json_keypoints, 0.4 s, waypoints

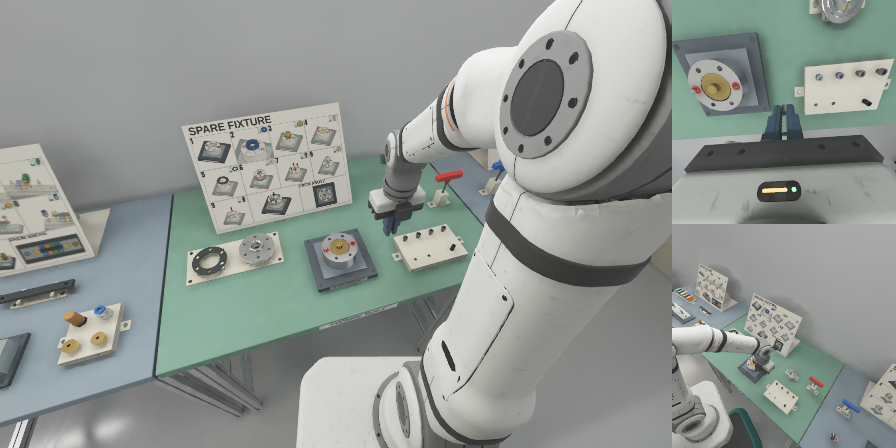R 428 18 972, 0 -1 -100, 29 -96 0, 6. Camera 1 150 1489, 65 0 -76, 0 -100 0
{"arm": {"points": [428.2, 18.9, 1091.9, 424.0, 30.9, 971.9, 431.7, 5.5, 972.0]}}

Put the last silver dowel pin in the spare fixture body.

{"arm": {"points": [432.3, 97.3, 1086.3, 428.4, 107.4, 966.3, 434.4, 87.8, 966.2]}}
